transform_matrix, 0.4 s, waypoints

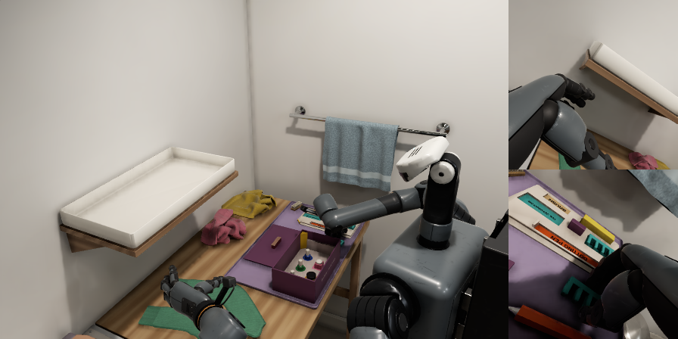R 511 -337 24, 0 0 -100, 8 -100 0, 27, tips 17 24 124, 25 68 125, 6 69 124, -13 40 66. L 457 359 311, 57 -77 -28, -81 -57 -10, 96, tips 17 13 122, 29 -106 123, 6 -107 125, -18 -107 121. Base. Camera -204 837 974, 62 -65 -43, -74 -67 -4
right matrix: 0.997 0.077 0.000 0.511 0.077 -0.997 0.004 -0.337 0.000 -0.004 -1.000 0.024; gripper: 0.027; thumb: 0.017 0.024 0.124; index: 0.025 0.068 0.125; middle: 0.006 0.069 0.124; ring: -0.013 0.040 0.066
left matrix: 0.089 -0.813 0.575 0.457 -0.286 -0.574 -0.768 0.359 0.954 -0.096 -0.284 0.311; gripper: 0.096; thumb: 0.017 0.013 0.122; index: 0.029 -0.106 0.123; middle: 0.006 -0.107 0.125; ring: -0.018 -0.107 0.121
base: 0.000 0.000 0.000

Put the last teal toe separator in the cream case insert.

right matrix: 0.997 0.077 0.000 0.511 0.077 -0.997 0.004 -0.337 0.000 -0.004 -1.000 0.039; gripper: 0.010; thumb: 0.017 0.030 0.123; index: 0.025 0.065 0.124; middle: 0.006 0.067 0.124; ring: -0.013 0.040 0.061
